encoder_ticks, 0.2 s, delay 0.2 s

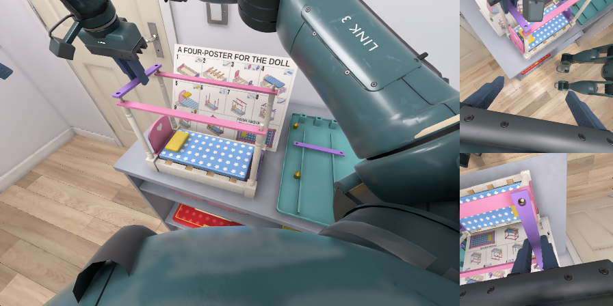R joints 114 0 -108 56 -77 91 -84, 580 -28 278, 21 -20 -96, 70 72 1, 17. L joints 113 45 -88 82 -55 93 130, 487 179 353, -3 -44 -90, -100 7 0, 110. Torso joints 390. Base. Head -27 49. Camera 99 -35 494, 58 -29 -76, -45 -89 0
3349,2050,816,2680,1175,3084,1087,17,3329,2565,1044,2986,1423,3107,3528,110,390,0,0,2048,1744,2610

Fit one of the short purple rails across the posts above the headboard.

3344,2052,814,2685,1172,3079,1091,0,3329,2565,1044,2986,1423,3106,3528,110,390,0,0,2048,1746,2610
